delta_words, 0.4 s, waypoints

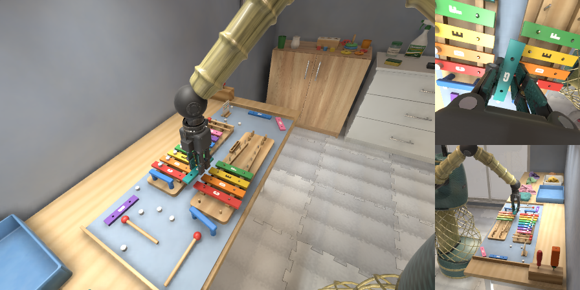R -81 473 466, 0 100 0, 81 0 -58, 25. Base. Camera 581, -3 64 77, 100 5 0

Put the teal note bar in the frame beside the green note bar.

R right 76 away 31 cw 45 tipright 1 close 8 B500500500
